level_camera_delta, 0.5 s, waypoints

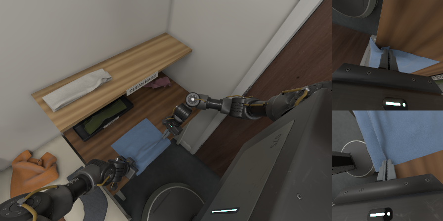R 102 852 399, -36 89 -28, -62 0 79, 2. L -64 852 225, 26 90 34, -80 0 60, 2. Camera 868, 11 82 56, 99 -13 0

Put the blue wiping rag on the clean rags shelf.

R452326539544498541498 L453325536539507540499
